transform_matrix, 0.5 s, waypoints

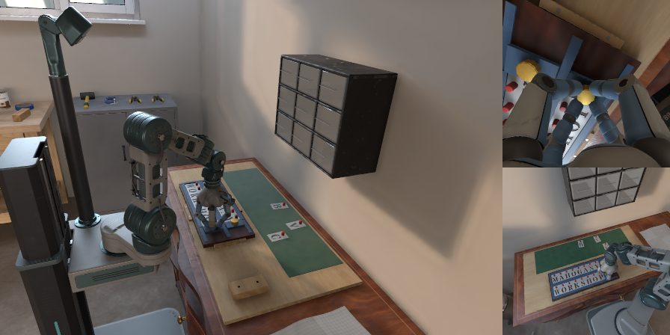R 367 -7 59, 0 0 -100, -94 34 0, 21, tips 0 -21 157, 20 0 157, 0 19 157, -20 0 157. Base. Camera 91 -989 775, 36 83 -43, 93 -37 4
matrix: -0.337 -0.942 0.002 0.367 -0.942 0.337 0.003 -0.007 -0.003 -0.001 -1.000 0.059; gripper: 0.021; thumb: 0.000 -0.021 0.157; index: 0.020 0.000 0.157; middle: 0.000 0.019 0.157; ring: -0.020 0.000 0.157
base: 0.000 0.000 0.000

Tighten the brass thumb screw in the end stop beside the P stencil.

matrix: -0.997 -0.073 0.000 0.368 -0.073 0.997 0.000 -0.007 0.000 0.000 -1.000 0.060; gripper: 0.006; thumb: 0.000 -0.007 0.150; index: -0.002 0.000 0.145; middle: 0.000 -0.003 0.145; ring: 0.001 0.000 0.145
